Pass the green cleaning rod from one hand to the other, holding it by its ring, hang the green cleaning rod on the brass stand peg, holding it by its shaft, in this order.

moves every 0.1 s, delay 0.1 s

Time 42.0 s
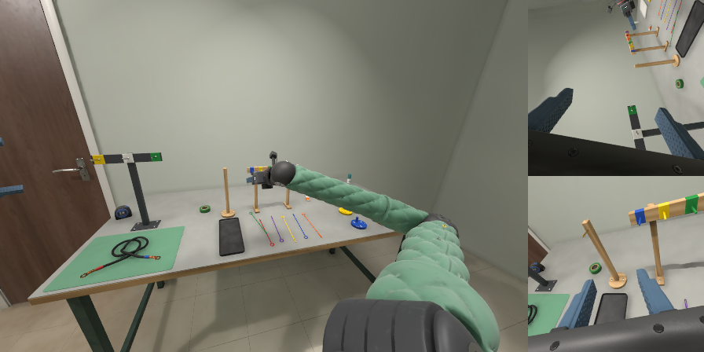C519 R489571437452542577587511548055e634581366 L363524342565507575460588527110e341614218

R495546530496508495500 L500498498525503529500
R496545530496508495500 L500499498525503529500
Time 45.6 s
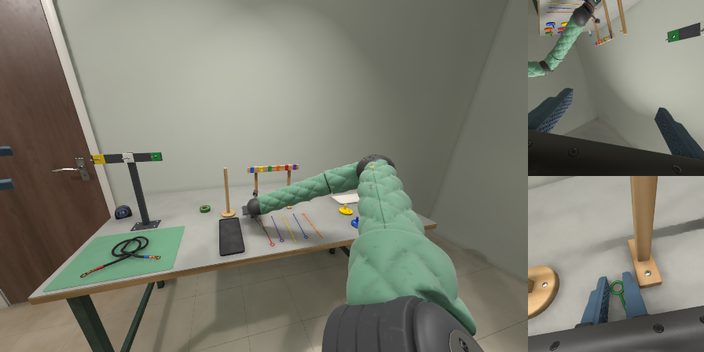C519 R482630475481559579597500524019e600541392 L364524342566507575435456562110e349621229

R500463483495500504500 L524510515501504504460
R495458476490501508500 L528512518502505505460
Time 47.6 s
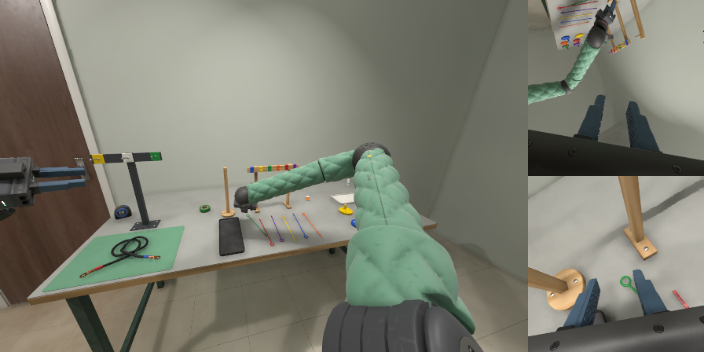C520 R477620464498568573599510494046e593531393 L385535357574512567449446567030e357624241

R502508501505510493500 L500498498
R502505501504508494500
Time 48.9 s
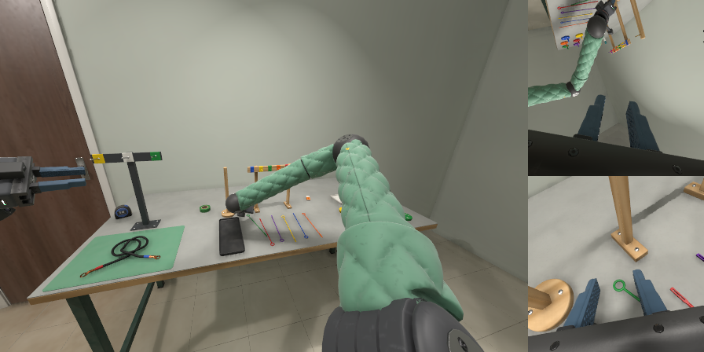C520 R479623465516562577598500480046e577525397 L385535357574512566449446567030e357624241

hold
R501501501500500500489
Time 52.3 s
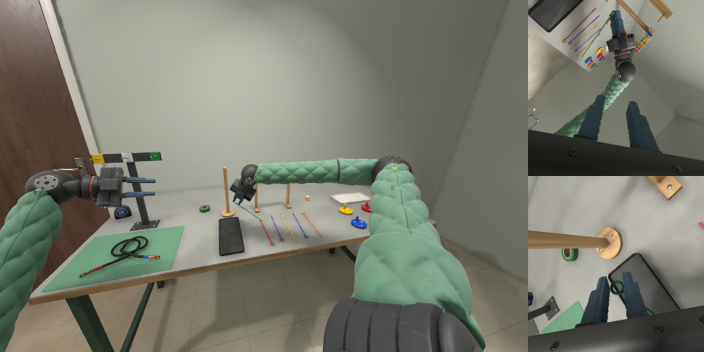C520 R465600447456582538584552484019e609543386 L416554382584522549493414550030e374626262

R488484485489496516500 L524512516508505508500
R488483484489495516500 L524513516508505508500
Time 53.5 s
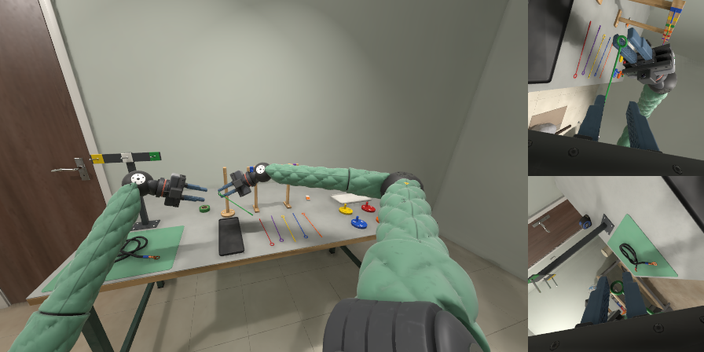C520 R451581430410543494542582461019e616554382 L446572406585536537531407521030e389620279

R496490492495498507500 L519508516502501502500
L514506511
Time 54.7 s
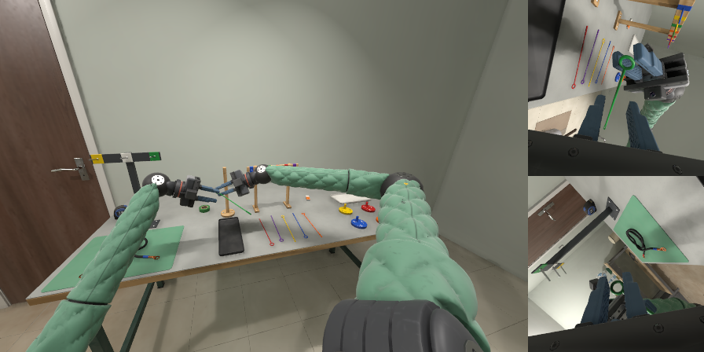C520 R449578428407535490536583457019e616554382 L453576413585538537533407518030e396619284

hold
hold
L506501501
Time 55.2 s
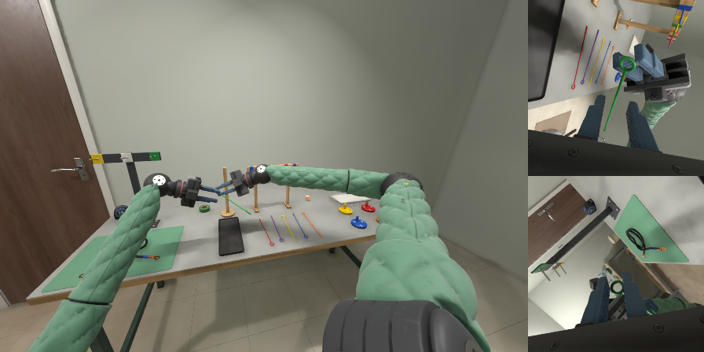C520 R449578428407535490536583457019e616554382 L455577414585538537533407518030e396619284

L517505506e503492506
L515504504501500500500e500491505
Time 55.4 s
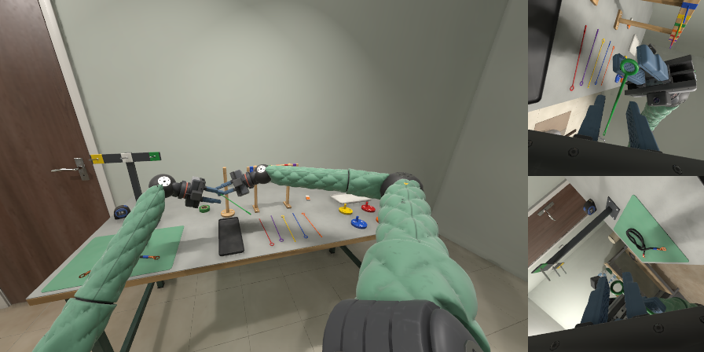C520 R449578428407535490536583457019e616554382 L459579416585538536533407518030e397618285

L510503502e499492504
L505500501e501494504
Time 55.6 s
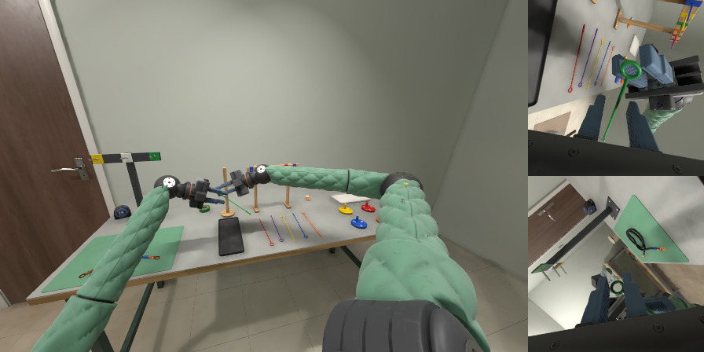C520 R449579428407535490536583457019e616554382 L462580417585537537533407517030e396617285

Le503496504
hold
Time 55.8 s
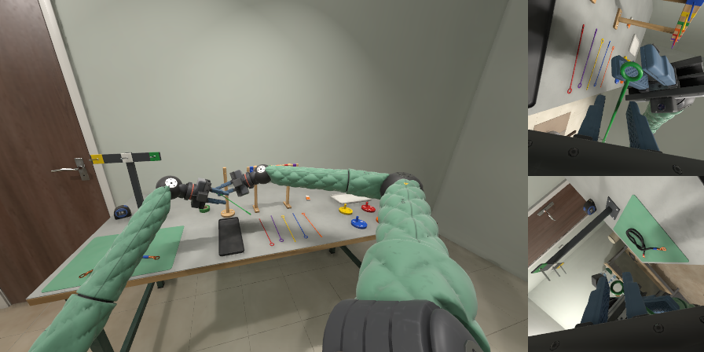C520 R449578428407535490536583457019e616554382 L462580417585537537533407517030e396617285

L500498498500500500470
hold
hold
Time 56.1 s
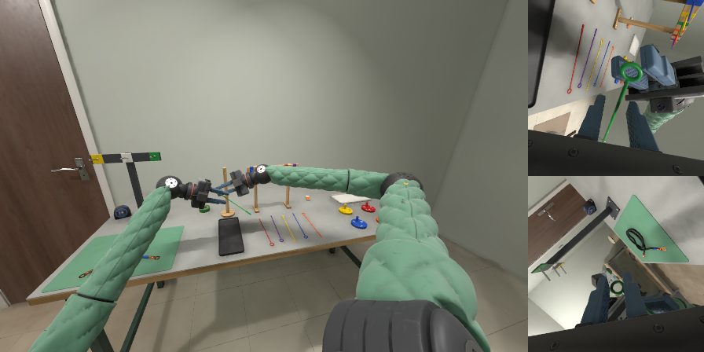C520 R449579428407535490536583457019e616554382 L462580417585537537533407517026e396617285

hold
hold
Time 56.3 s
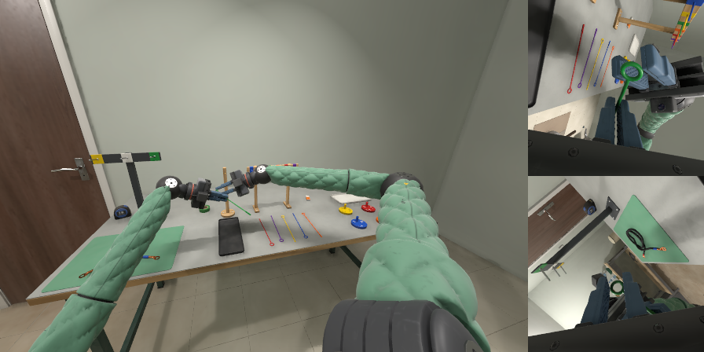C520 R449579428407535489536583457019e616554382 L462580417585537537533407517003e396617285

hold
R501498497500500501517
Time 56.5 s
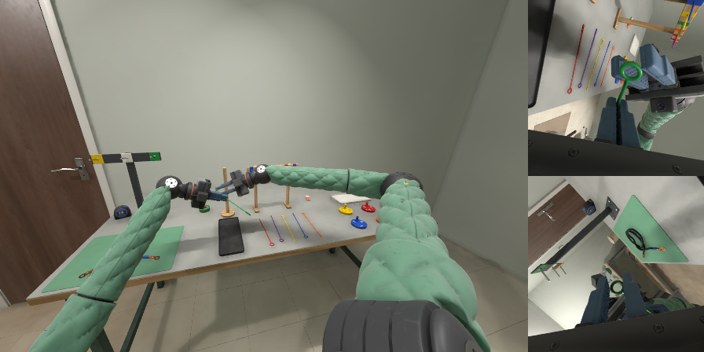C520 R449579428407536489537583457019e616554382 L462580417585538537534407517003e396617285

hold
hold
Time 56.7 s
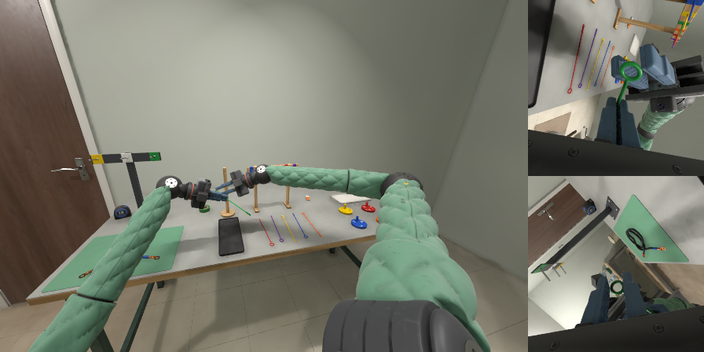C520 R449579428407535489536583457019e616554382 L462580417585538536534407517003e396617285

hold
R500497498
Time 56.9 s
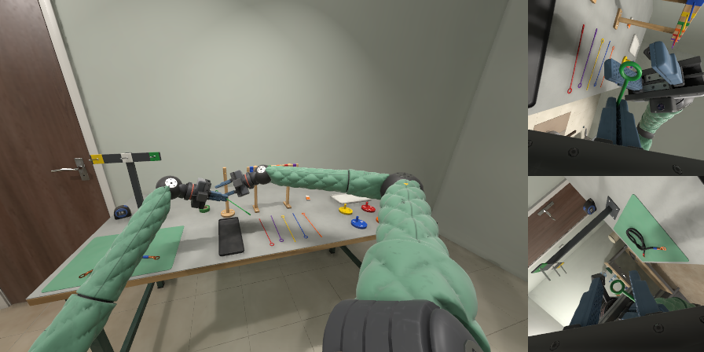C520 R449579427407535489536583457036e616554382 L462580417585537537533407517003e396617285

hold
R506496500 L497499499501500501500
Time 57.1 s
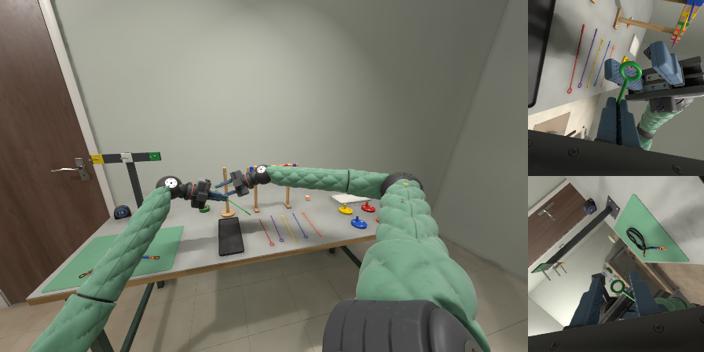C520 R449579428407535489536583457036e616554382 L462580417585537537533407517003e396617285

R517494504 L490500499502499504500
R530491509 L487501502504498508500
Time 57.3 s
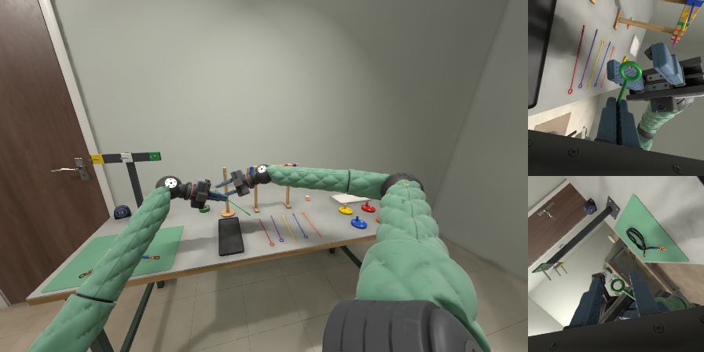C520 R452578429407535489536583457036e618557381 L460581417584539537535408516003e395616285

R542489512 L490500508507496513500
R548489514e521527483 L495499513509496516500
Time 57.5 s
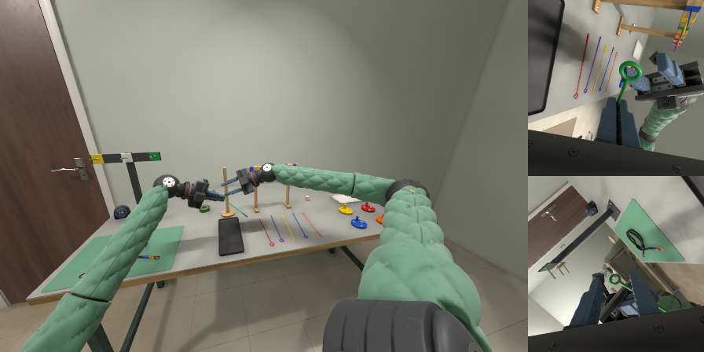C520 R457577431407535490536583457036e620559379 L458581418581542540540409514003e394615285

R551490515 L497498516509495517500
R547492513 L497498516509495517500
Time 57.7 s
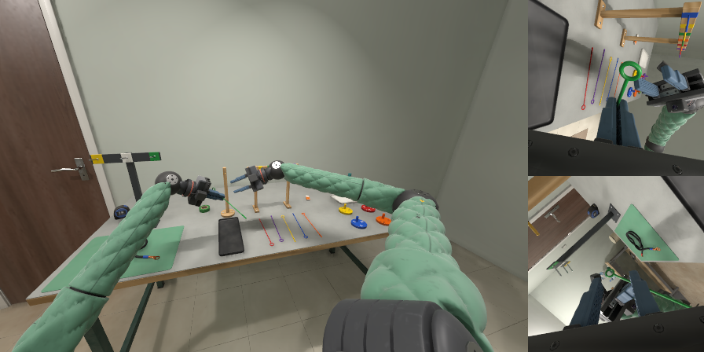C520 R470574435407535490536583457036e627570373 L457581422573550547553416509003e391609286

R541492511 L497498516509495517500
R533494509 L497497516509495516500
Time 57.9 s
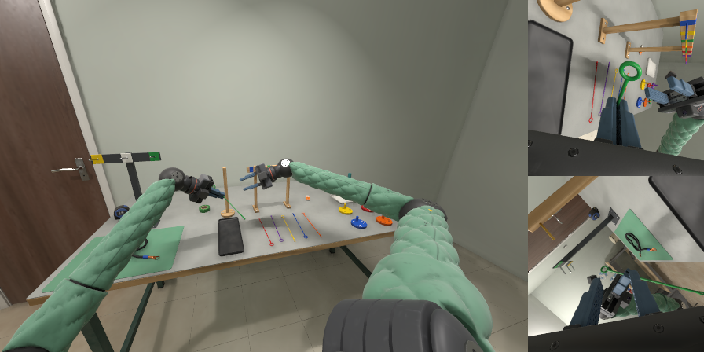C520 R479573438407535490536583457036e630575369 L456581426564556552563422506003e390605287

R525495506 L498496517509495516500
R515496503 L499497517509495517500
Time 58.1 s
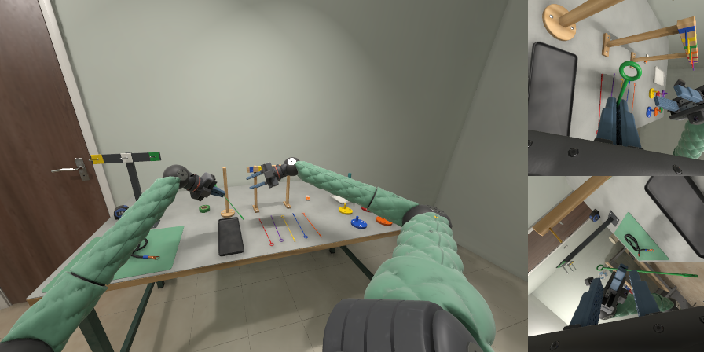C520 R485572440407535490536583457036e632579367 L456581430556559558571430503003e389601289

R506497500 L499497516509495517500
L499496516509495516500
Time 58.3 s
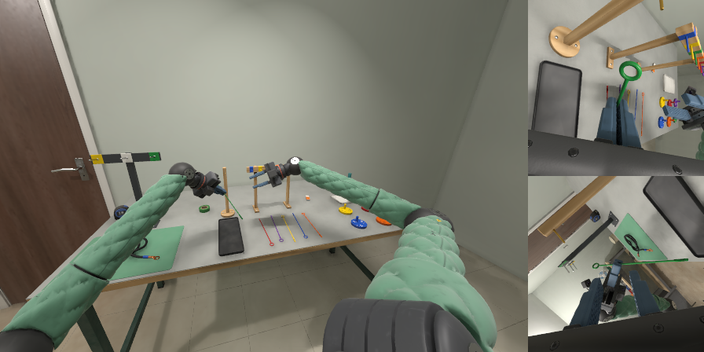C520 R486572440407535489536583457036e632580366 L456581434546562564579439502003e389597290

R500498498 L500496516509495516500
L500496516509495516500
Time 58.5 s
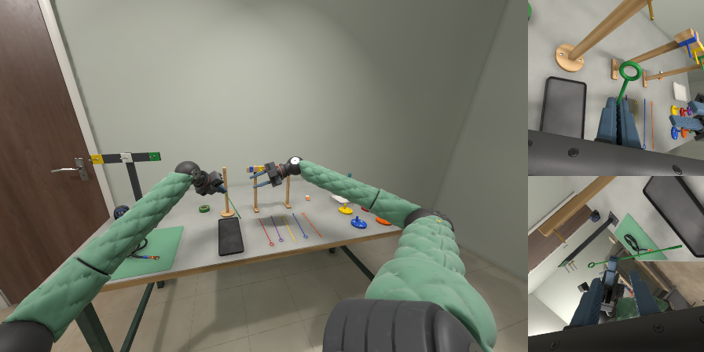C520 R486572440407535489536583457036e632580366 L456580438537562569586448501003e389593291

L500496516509495517500
L500495516509495517500
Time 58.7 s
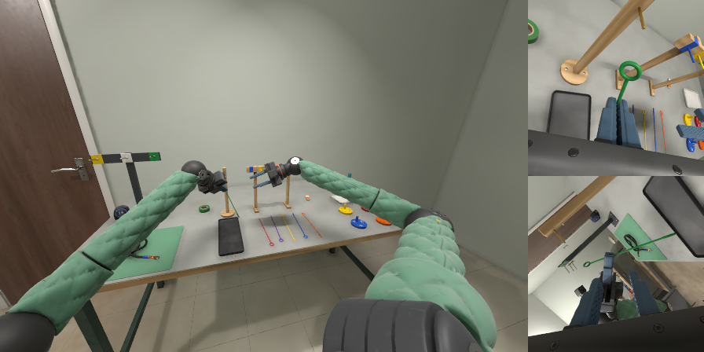C520 R486572440407535489536583457036e632580366 L456580440529562573590456501003e390591292

L500495516509495516500
L500495516509495516500
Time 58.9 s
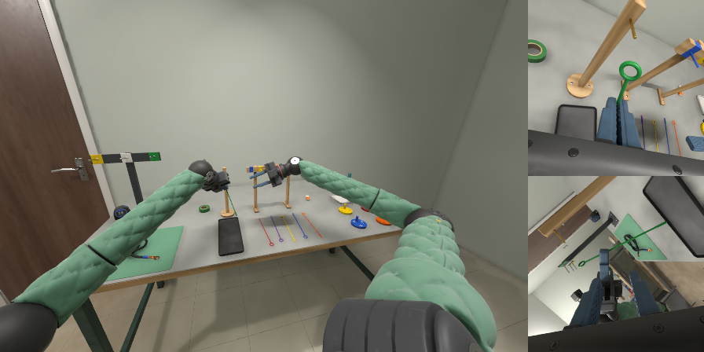C520 R486572440407535489536583457036e632579366 L455579444519560578595468502003e391587294

L500495516509495517500
L501495514508496516500
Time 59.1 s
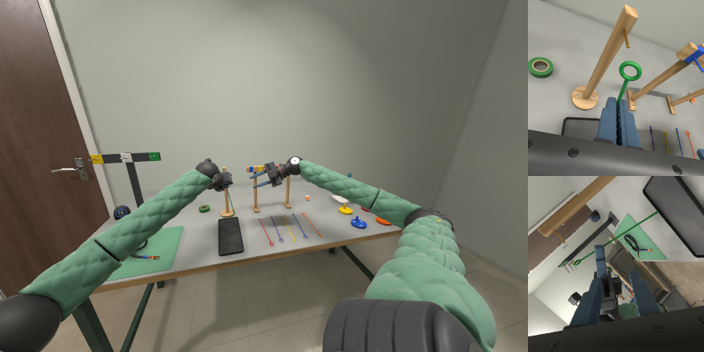C520 R486572440407535489536583457036e632579366 L455579448509557582598479504003e392584295

L501495512507496514500
L501496510506497511500
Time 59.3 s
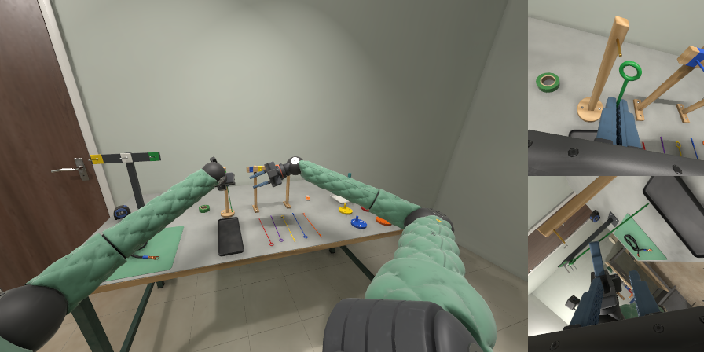C520 R486572440407535489536583457036e632579366 L456578452499552586600492506003e395580298

L500496507505497508500
L500497503503498505500
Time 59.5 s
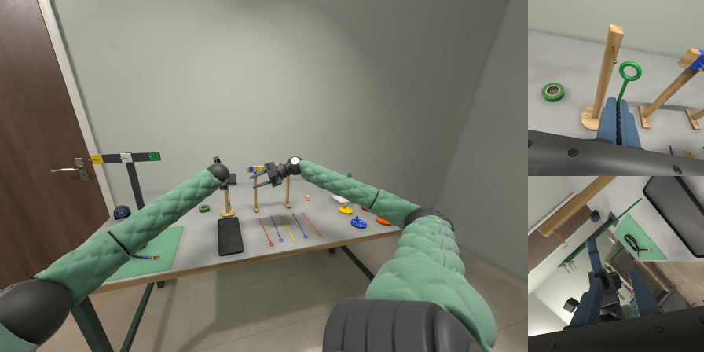C520 R486572440407535489536583457036e632579366 L455578454494548587600498508003e396579299

L500497500
hold
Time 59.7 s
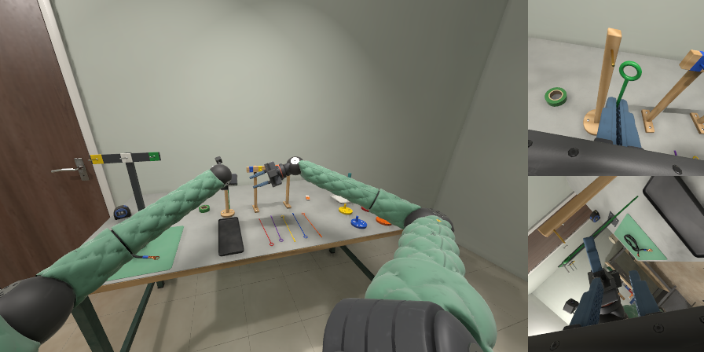C520 R486572440407535489536583457036e632579366 L455577454492548588600500509003e397578299

hold
L499500500
L498503502
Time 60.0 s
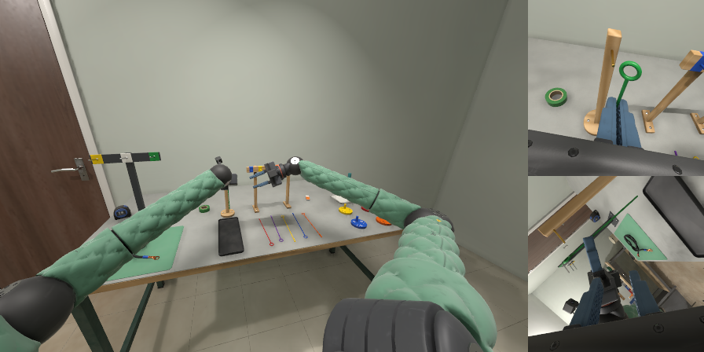C520 R486572440407535489536583457036e632579366 L455578455492548588600500509003e397578299

L496506504
L495507505
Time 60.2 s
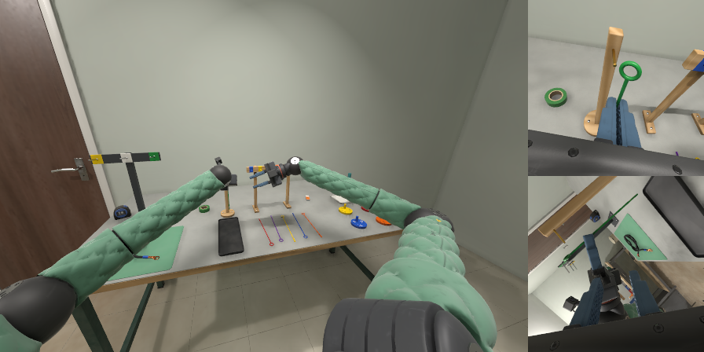C520 R486572440407535489536583457036e632579366 L455579456492548588600500509003e397579299

L494507506
L494506507501500500500
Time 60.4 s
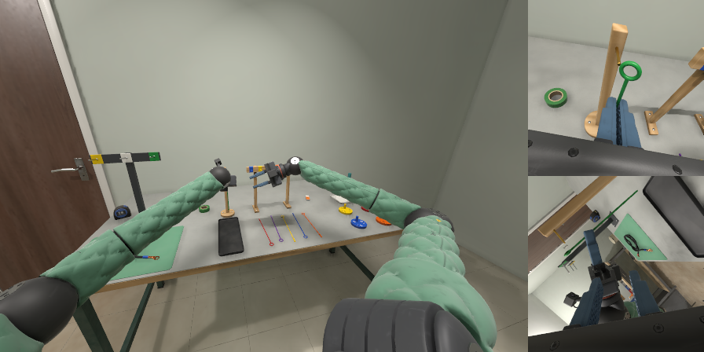C520 R486572440407535489536583457036e632579366 L454581457492548588600500509003e398579299

L495505508
L496503509
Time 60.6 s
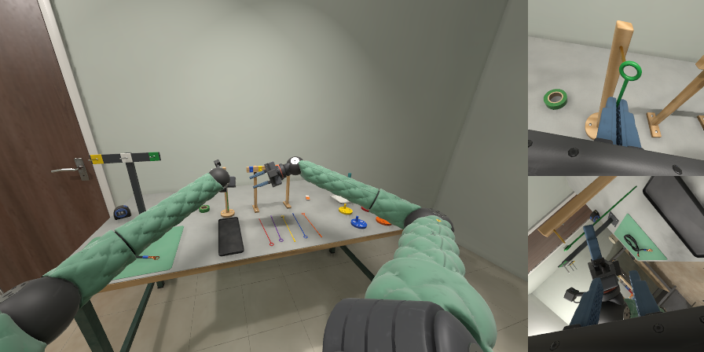C520 R486572440407535489536583457036e632579366 L452583460492547588600500509003e399580300

L496500510
L496499511
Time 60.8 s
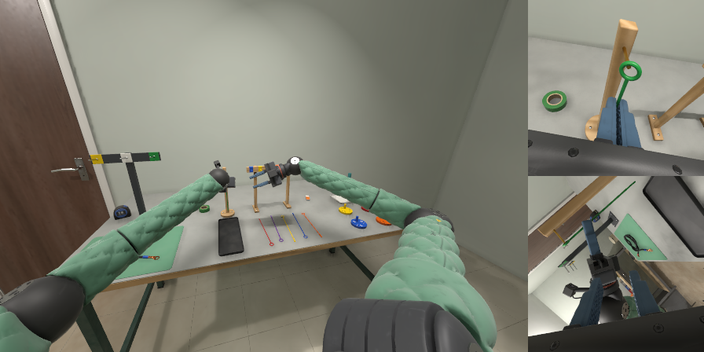C520 R486572440407535489536583457036e632579366 L451583462492547588600500509003e401579301

L498500510
L498501508
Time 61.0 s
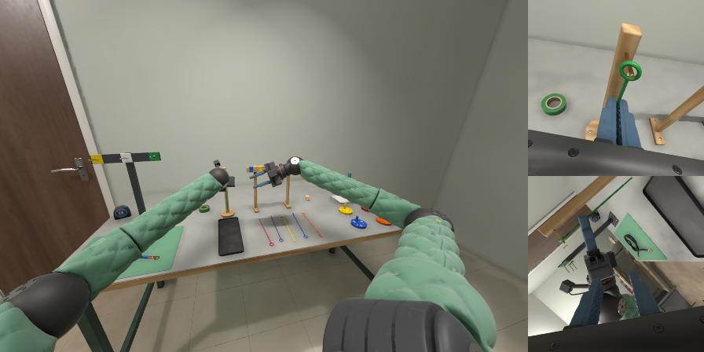C520 R486572440407535489536583457036e632579366 L451584465493547588600500509003e403578302

L498501505
L499501503
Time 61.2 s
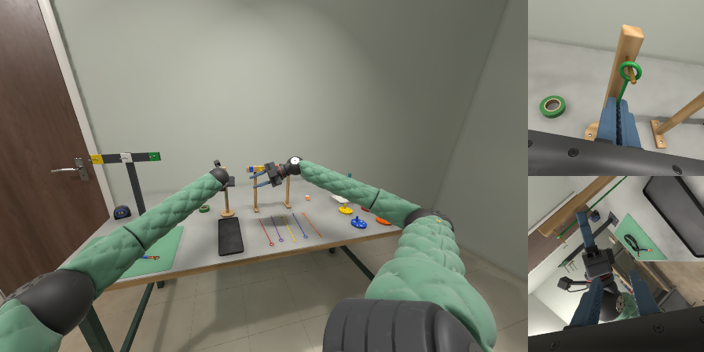C520 R486572440407535489536583457036e632579366 L450584466492547588600500509003e404578302

hold
hold
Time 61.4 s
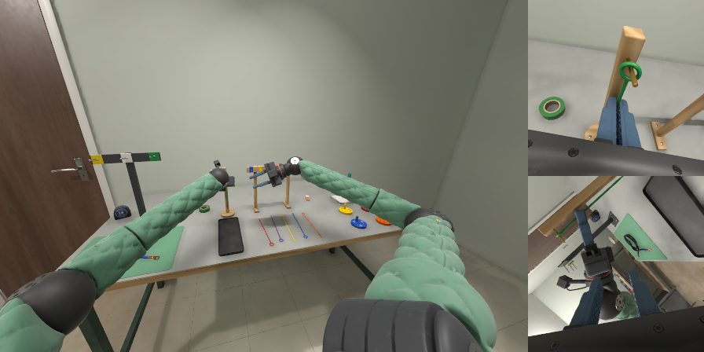C520 R486572440407535489536583457036e632579367 L450584467492546588600500509003e404578303

hold
L500498498500500500500
hold
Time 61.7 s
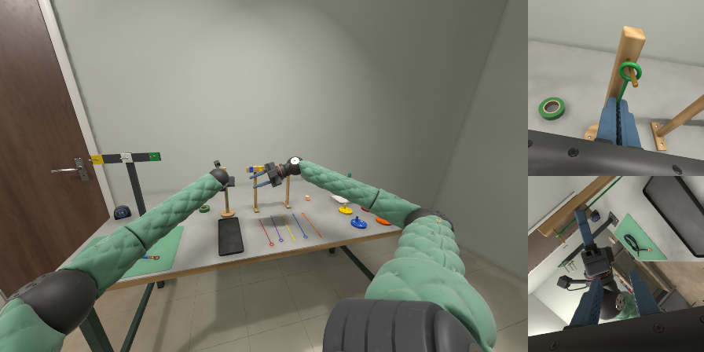C520 R486572440407535489536583457036e632579367 L450584467492546588600500509003e404578303

hold
hold
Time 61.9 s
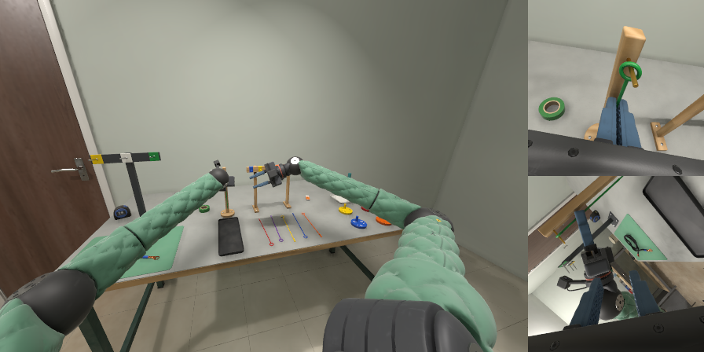C520 R486572440407535489536583457036e632579366 L450584467492546588600500509003e404578302

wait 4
L500497498501500500521
hold
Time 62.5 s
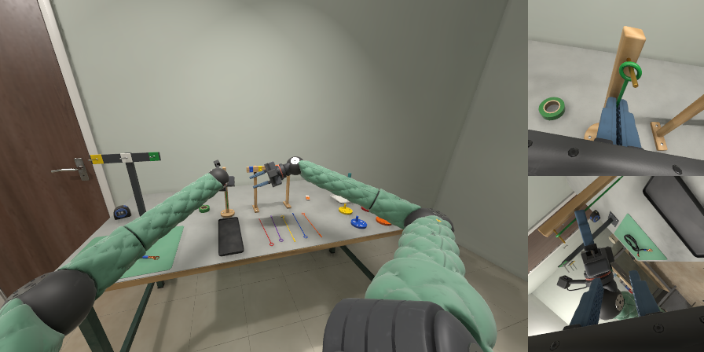C520 R486572440407535489536583457036e632579366 L450584467492546588600500509003e404578302

L500498498500500500500
hold
